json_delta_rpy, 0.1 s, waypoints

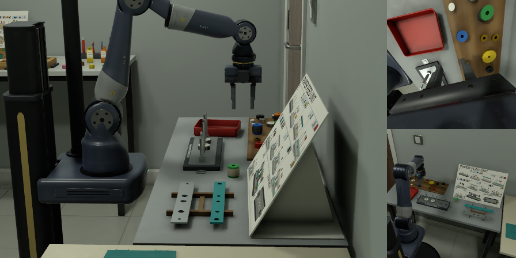R 484 55 113, -1 -1 -100, 100 -1 -1, 45. Base. Camera 464 -1880 570, -7 96 -27, 100 6 -2

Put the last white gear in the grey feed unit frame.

{"arm": {"position": {"x": 53.5, "y": 70.8, "z": -26.0}, "rotation": {"roll": 0.4, "pitch": -0.1, "yaw": 0.3}}, "base": {"forward": 0.1, "left": 0.2, "turn_left": 0.0}}
